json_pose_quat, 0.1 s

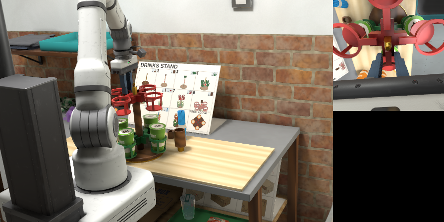R 494 231 264, 0 0 -100, -100 -6 0, 23. Camera -749 -794 714, 78 54 -32, 54 -84 -8
{"arm": {"position": [0.494, 0.231, 0.264], "rotation": [0.000, -0.727, 0.686, 0.000], "gripper": 0.023}}

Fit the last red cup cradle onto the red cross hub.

{"arm": {"position": [0.495, 0.231, 0.288], "rotation": [0.001, -0.727, 0.686, 0.000]}}
